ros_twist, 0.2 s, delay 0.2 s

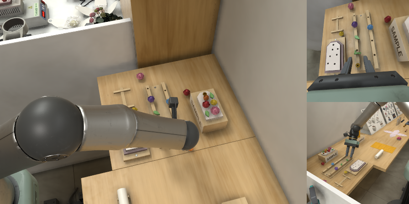R 153 -515 854, 55 10 -83, -1 -99 -12, 34. Camera -297 -404 1684, 56 -11 -82, -23 -97 -4

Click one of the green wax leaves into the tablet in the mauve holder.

twist: {linear: {x: 0.031, y: 0.002, z: -0.041}, angular: {x: 0.00, y: 0.00, z: 0.00}}
gripper: {position: 0.034}
